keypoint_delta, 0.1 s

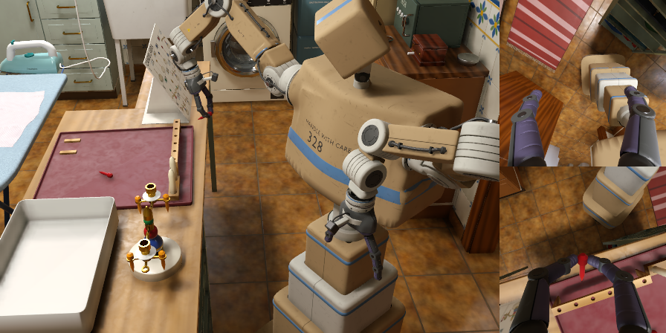R -157 933 1635, 32 94 -9, -30 1 -96, 12, tips 0 -15 145, 0 14 146. L 219 853 849, 0 100 0, -62 0 79, 126, tips 0 75 146, 0 -74 147. Base. Camera 1894, -1 58 81, 100 1 0

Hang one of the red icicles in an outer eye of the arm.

R482491460519486446515486473t500509496i500486494 L500500500500500499500500500 B500500500
